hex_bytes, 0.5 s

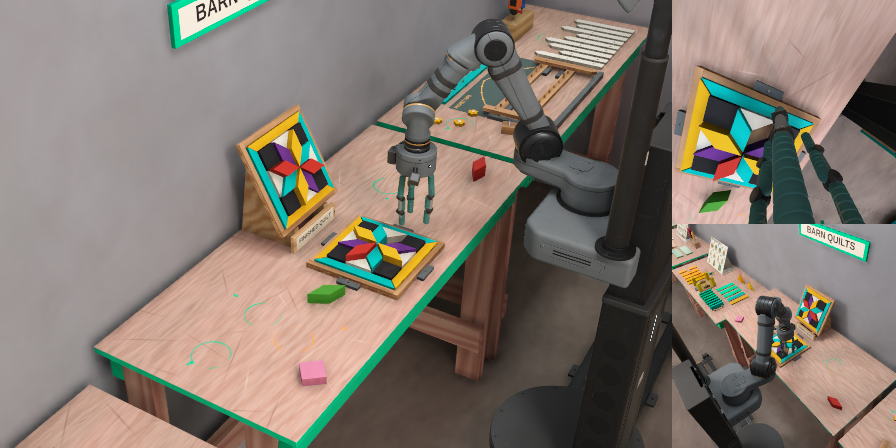R 198 1289 1978, 0 100 0, 81 1 59, 57. Base. Camera 1377, 0 55 83, 100 0 0

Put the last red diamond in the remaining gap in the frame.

A2CD5680080981C81C8DB800800800
